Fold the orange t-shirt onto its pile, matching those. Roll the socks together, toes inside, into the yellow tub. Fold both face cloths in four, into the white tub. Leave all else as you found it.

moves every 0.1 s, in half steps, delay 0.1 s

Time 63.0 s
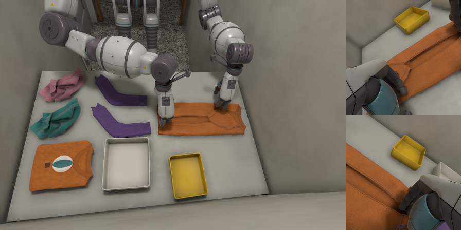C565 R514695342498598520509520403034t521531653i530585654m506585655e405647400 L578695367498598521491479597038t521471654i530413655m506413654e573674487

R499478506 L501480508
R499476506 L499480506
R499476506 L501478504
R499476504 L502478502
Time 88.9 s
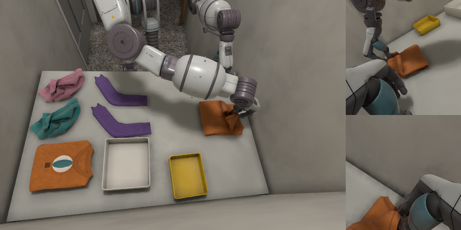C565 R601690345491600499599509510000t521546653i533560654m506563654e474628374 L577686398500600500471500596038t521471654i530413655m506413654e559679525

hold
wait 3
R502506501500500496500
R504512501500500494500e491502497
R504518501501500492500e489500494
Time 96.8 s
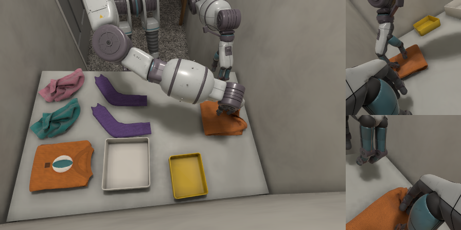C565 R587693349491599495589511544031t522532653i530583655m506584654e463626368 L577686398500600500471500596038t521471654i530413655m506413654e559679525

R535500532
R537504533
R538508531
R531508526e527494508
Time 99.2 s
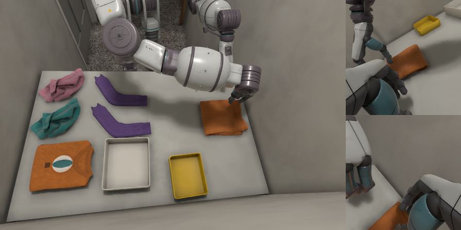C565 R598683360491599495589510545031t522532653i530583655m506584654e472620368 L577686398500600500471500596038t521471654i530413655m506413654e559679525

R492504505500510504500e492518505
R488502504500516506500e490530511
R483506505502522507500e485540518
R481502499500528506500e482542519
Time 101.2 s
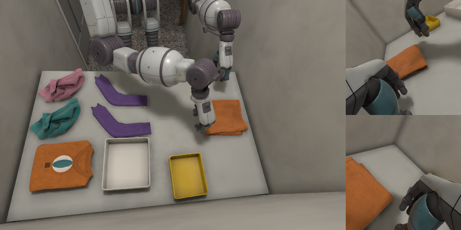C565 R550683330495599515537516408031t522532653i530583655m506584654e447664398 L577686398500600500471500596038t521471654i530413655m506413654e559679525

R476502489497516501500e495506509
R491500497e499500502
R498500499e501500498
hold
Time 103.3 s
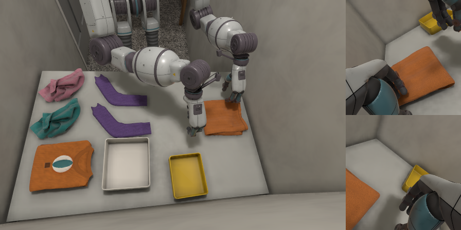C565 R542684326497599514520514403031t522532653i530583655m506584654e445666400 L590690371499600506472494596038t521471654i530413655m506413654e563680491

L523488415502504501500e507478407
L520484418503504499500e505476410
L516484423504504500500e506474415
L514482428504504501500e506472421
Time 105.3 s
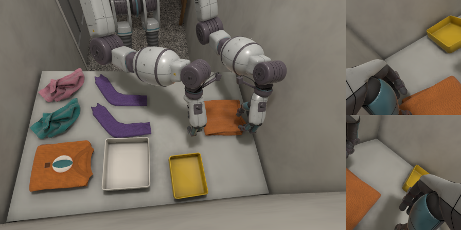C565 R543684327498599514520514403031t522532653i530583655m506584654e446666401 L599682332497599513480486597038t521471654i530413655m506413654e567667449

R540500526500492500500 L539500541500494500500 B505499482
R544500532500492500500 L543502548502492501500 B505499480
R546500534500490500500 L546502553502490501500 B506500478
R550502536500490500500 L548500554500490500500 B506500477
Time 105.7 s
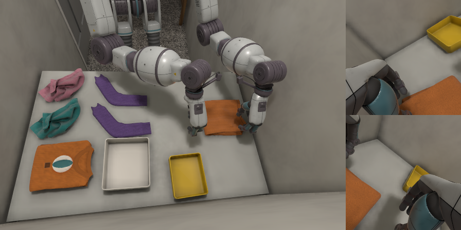C565 R543684327497599514520514403031t522532653i530583655m506584654e446666401 L599682332497599513480486597038t521471654i530413655m506413654e568669449

R550500537500490500500 L549500555500490500500 B506499476
R550500536500492500500 L548500552500490500500 B506499477
R545500534500492500500 L545500552502492500500e510510535 B506499478
R544500533500492500500 L542500549502492500500 B505499479
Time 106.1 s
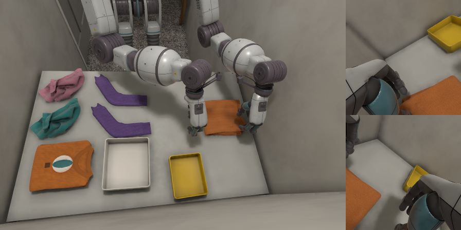C565 R543684327497599513520514403031t522532653i530583655m506584654e447666402 L599682332497599513479487597038t521471654i530413655m506413654e569671448

R541500529500492500500 L539502545500492500500 B505499481
R536500525500492500500e514496501 L533500537500494498500 B504500483
R529500522500494500500 L527500531500494498500 B503500487
R522500514500496500500 L523500522 B502500490
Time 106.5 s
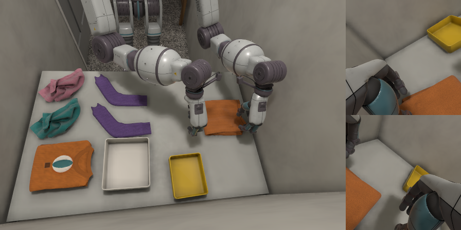C565 R543684327497599513521514403031t522532653i530583655m506584654e447665403 L599682332497599513480486597038t521471654i530413655m506413654e570672448

R514500510 L516500517 B502500493
hold
hold
hold
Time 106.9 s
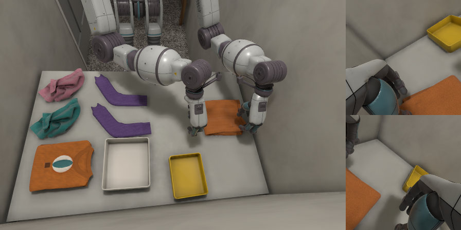C565 R543684326497599513520514403031t522532653i530583655m506584654e447665403 L599682332498599513480487597038t521471654i530413655m506413654e570673448

R500500502
hold
hold
hold
R500502498t500496500i500504500m500503500e493496493 L500504500t500502500i500497500m500497500
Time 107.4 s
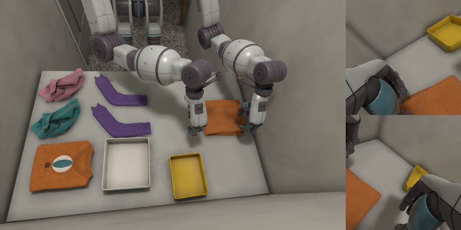C565 R543684327497599513520514403031t522532653i530583655m506584654e447665403 L599682332498599513480486597038t521471654i530413655m506413654e570673448

Rt500493500i500507500m500507500e488494486 L498506498t500506500i500494500m500494500
R500504498t500490500i500510500m500510500e485492481 L498510498t500509500i500491500m500491500
R502506498t500489500i500511500m500511500e485492481 L498514498t500510500i500490500m500490500
R503508496t500491500i500509500m500508500e487490482 L498516498t500508500
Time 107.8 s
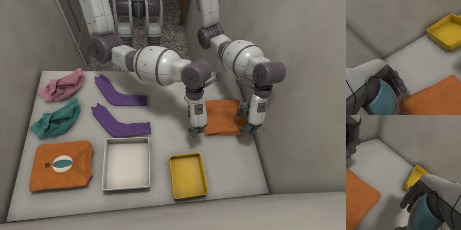C565 R543684327497599513520514403048t522524653i530592655m506593654e446664401 L599684331498599513480486597053t521478654i530405655m506405655e570673448

R503508494i500505500e487490482 L497518495i500496500m500496500
R503510496e486490484 L497518495
R501508496e488490484 L496518497
R503506496e492494489 L498514498
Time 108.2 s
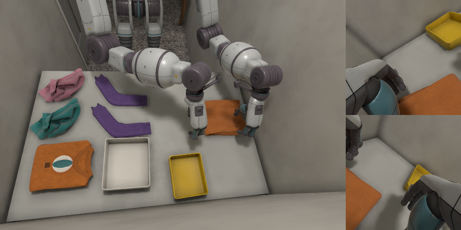C565 R544686326497599513520514403062t522517653i530599655m506599654e443662397 L598688331498599514480486597064t521484654i530400655m506400655e569674448

R502506498 L498516498
R500506498 L498514498
R500502498 L498508498
R500502498
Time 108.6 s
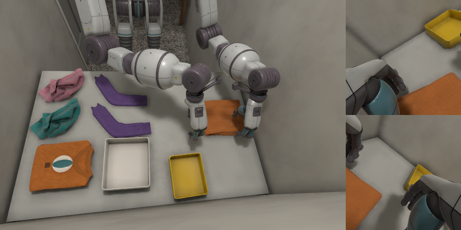C565 R544687325497599514520514403062t522517653i530599655m506599654e442661396 L598690330498599514480486597064t521484654i530400655m506400655e568674449

hold
hold
hold
L501508496
L499514492
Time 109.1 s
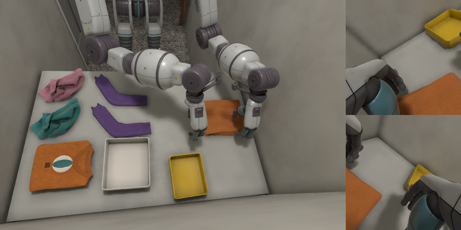C565 R544687325497599514520514403062t522517653i530599655m506599654e442661396 L598691330498599513480486597064t521484654i530400655m506400655e568674449

L500518490
L500516490
L499518492
L499516492
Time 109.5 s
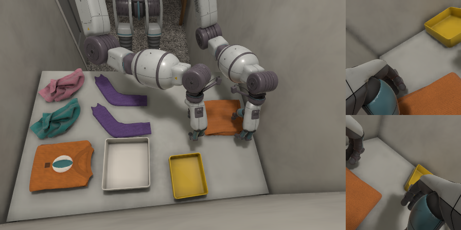C565 R544687325497599514520514403062t522517653i530599655m506599654e442661396 L598694328498599514480486597064t521484654i530400655m506400655e568674448

L499510494
hold
hold
hold
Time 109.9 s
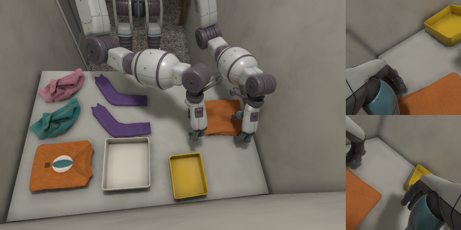C565 R544687325497599514520514403062t522517653i530599655m506599654e442661396 L598696327498599513480486597064t521484654i530400655m506400655e567674448

L500506500
L500512500
L500514500
L500512500
R500500500 L500512500
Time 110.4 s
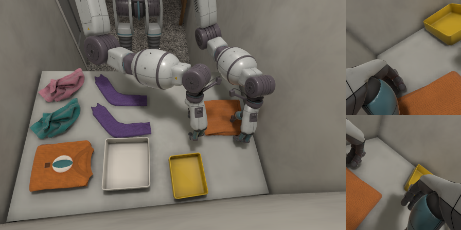C565 R544687325497599514520514403062t522517653i530599655m506599654e442661396 L598698327498599513480486597064t521484654i530400655m506400655e567674448

L500512502
L500508502
hold
hold
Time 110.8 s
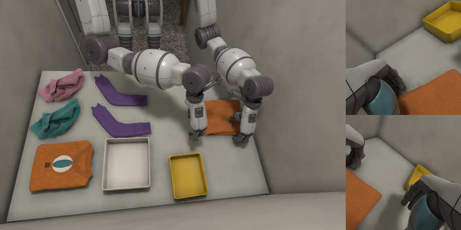C565 R544687325497599514520514403062t522517653i530599655m506599654e442661396 L598700327498599513480486597064t521484654i530400655m506400655e567675449

hold
hold
L500502500
L500504500
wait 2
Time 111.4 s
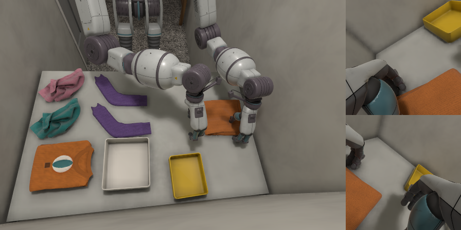C565 R544687325497599514520514403062t522517653i530599655m506599654e442661396 L598700327498599513480486597064t521484654i530400655m506400655e566675449

hold
L500504500
hold
L500504500
Li499499500
hold
Lt501500499
Li500498500
L502504500502500500500
Lt500499500i500500501m500501500
L500504502t500495500i500504500m500505500
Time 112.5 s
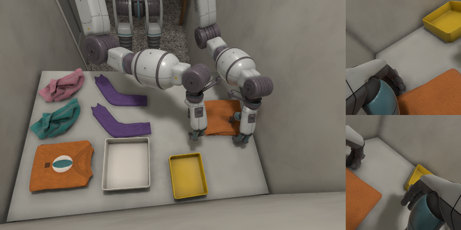C565 R544687325497599514520514403062t522517653i530599655m506599654e442661396 L598701327497599513480487597064t522484653i530400654m506400655e566675449

L499506504504500501500i500505500
L499506504t500495501i500505500m500505500
L499506506506500501500t500496500i500505500m500505500
L499506506t500496500i500505500m500505500
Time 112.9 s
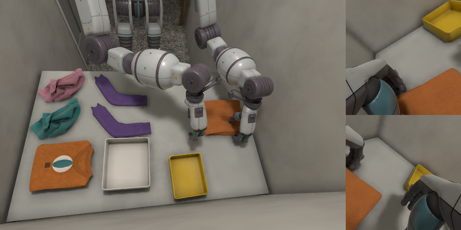C565 R544687325497599514520514403062t522517653i530599655m506599654e442661396 L598701328497599514480486597056t522480653i530404655m506405655e567675449

L499506506506500501500t500496500i500505500m500505500
L499506506t500496500i500505500m500505500
L499506506506500501500t499496500i500505500m500505500
L499506506t499496500i500505500m500505500
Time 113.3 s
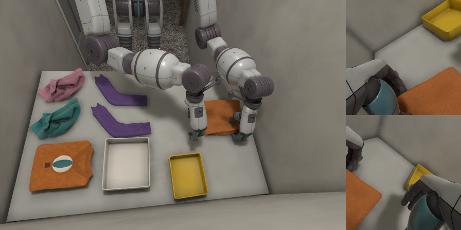C565 R544688325497599514520514403062t522517653i530599655m506599654e442661396 L598701329497599516480484597044t522475653i530410654m506412655e567675449

L499506506506500501500t500496500i500505500m500505500
L499506508t500496500i500504500m500505500
L499506506506500501500t500496500i500504500m500505500
L499506506t500495500i500504500m500505500
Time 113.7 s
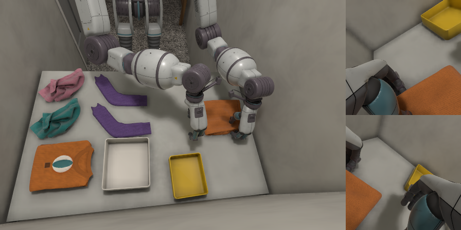C565 R544687325497599514520514403062t522517653i530599655m506599654e442661396 L597701330496598518480481596034t521471653i530416654m506418655e567674449

L499506506506500501500t500495500i500504500m500505500
L499506506t500495500i500504501m500505500
L499504506504502501500t500495500i500503501m500506500
L499506506504502501500t500495500i500504500m500506500
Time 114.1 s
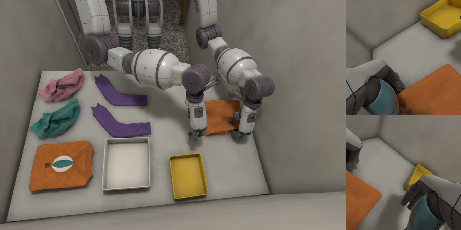C565 R544687325497599513520514403062t522517653i530599655m506599654e442661396 L597701331496598521480479596023t522466653i529421655m506424655e568674448

L499506506506500501500t500494500i500506500m500506500
L499506506t500494500i500506500m500506500
L499506506504500501500t500493499i500505500m500506499
L499506506504500501500t500493499i500506500m500507499
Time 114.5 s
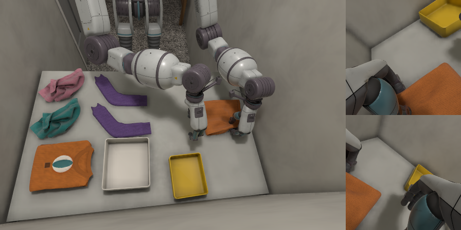C565 R544687325497599514520514403062t522517653i530599655m506599654e442661396 L597701332495597523481477595013t522462654i529426655m506430655e568674448

L499506506504500501500t500497499i500506500m500507499
L499506506504500501500i500507499m500507499
Li500508499
Li500507499
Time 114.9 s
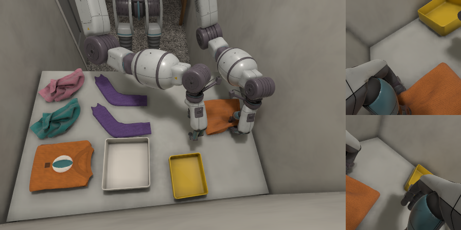C565 R544687325497599514520514403062t522517653i530599655m506599654e442661396 L597701333495597525481475595009t521462654i529432655m506436656e568674448

Lt500493499i500505499
Lt501481496i500509496m500507497
Lt503471491i499515493m501510495
Lt503466488i499519491m501511494
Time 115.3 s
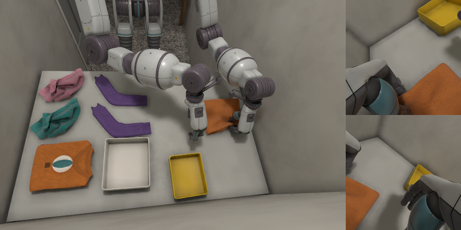C565 R544687325497599513520514403062t522517653i530599655m506599654e442661396 L597701333495597525481474595005t521462654i530436655m505438656e568674448

hold
hold
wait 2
L502500502496500499500
L502494502492500499500
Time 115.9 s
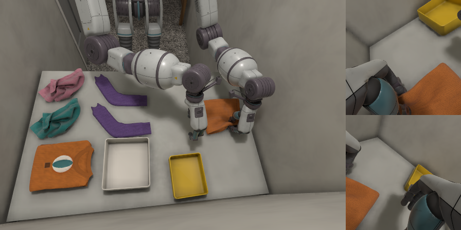C565 R544687325497599513520514403062t522517653i530599655m506599654e442661396 L597701333495597526481474595004t521461654i530436655m505438655e568674448

L501488506488500498500
L499484506484500498500
L499480510481500495500
L499476510481500495500
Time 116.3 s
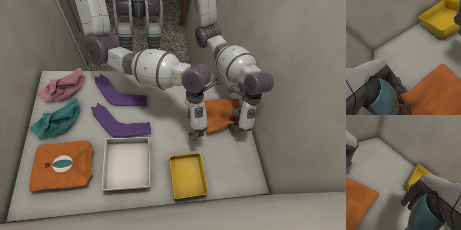C565 R544687325497599514520514403062t522517653i530599655m506599654e442661396 L596699334496599517481483597003t521461654i530436655m505438655e567675452

L499478510481500495500
L499480506482500497500i498519492
L499486506486500498500
L501488504490500499500
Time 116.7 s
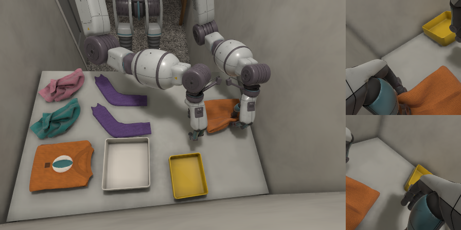C565 R544687325497599514520514403062t522517653i530599655m506599654e442661396 L596694335499600503480497598003t521460654i531436655m505438655e565678459

L499496504
hold
hold
hold
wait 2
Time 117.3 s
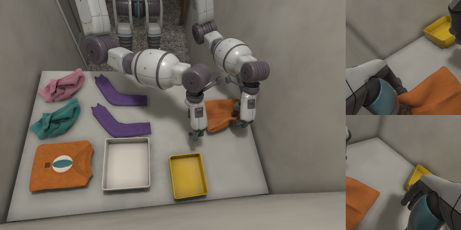C565 R544687325497599513520514403062t522517653i530599655m506599654e442661396 L596693335500600500480500598003t521461654i531436655m505438655e564679462

R506500499 L500502500494500499500
R512498498500498500500 L500504500488500498500
R521498497500496500500e510488487 L499506504482500495500
R525496498500494500500e507480479 L499508504479500495500
R533496499500494500500e505472468 L499510504475500494500
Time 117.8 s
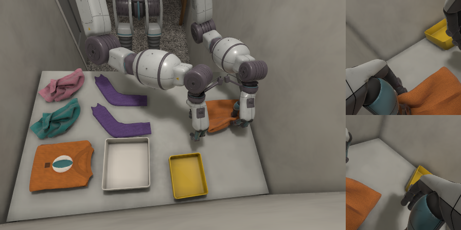C565 R547687325497599514522514403062t522517653i530599655m506599654e443660395 L596693335501600493481507598003t521460654i531436655m505438655e563680465

R539498498500494500500e508466463 L499512504470500496500
R545500499500492500500e510462461 L499512506469500493500
R548500501500492498500e514460464 L499510506471498494500e483508560
R548502503500494498500e517460466 L499506504479500495500e505500549
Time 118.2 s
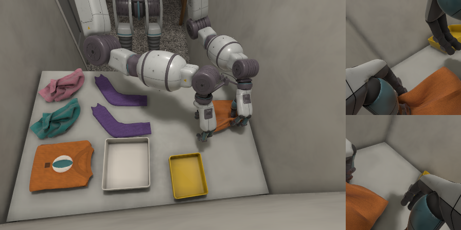C565 R554687324496599513526514404062t522517653i530599655m506599654e445653388 L596695335505597474481526595003t521460654i531436655m505438655e557683476

R548506503500496498500e521462469 L502506502488500498500e519496533
R544508503500496500500e521462471 L502504500
R538508502e518464474 L500504500498500500500
R530508503500498498500e515472480 L498504500498500500500
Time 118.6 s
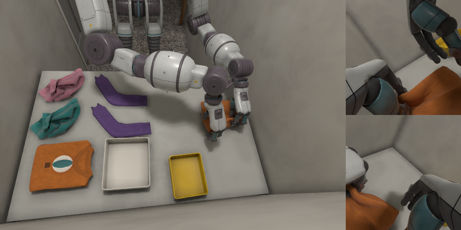C565 R564688325495599513530514406062t522517653i530599655m506599654e450645381 L597696335507593465481536591003t521460654i531436655m505438655e558683483

R524506504500498498500e512480488 L498502500496500499500
R514504502e507490493 L500502502
hold
hold
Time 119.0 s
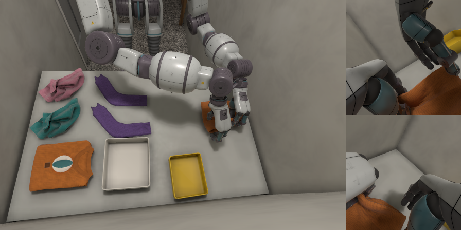C565 R569689326495599513531514406062t522517653i530599655m506599654e453640378 L596696335508593463482538591003t521460654i531436655m505438655e558683484

hold
hold
L500500500
hold
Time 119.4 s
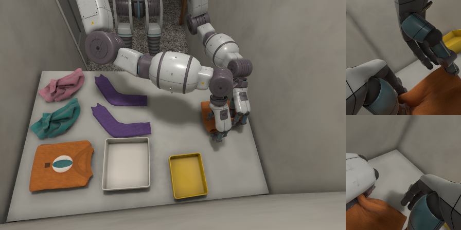C565 R569689326496599513531514406062t522517653i530599655m506599654e453640378 L596696335508593463482538591003t521460654i531436655m505438655e558683484

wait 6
R502508500e498496498
R502518500500502500500e499492494
R502524498500504500500e499490492
R502524498e499490492
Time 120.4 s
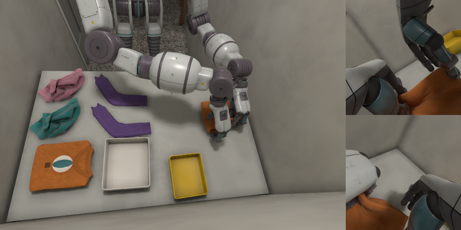C565 R570692326496599513530514406062t522517653i530599655m506599654e452640377 L596696335508593463482538591003t521460654i531436655m505438655e558683484

R502522500500504500500e499490494
R502520500e501492494
R500514500e501496496
hold
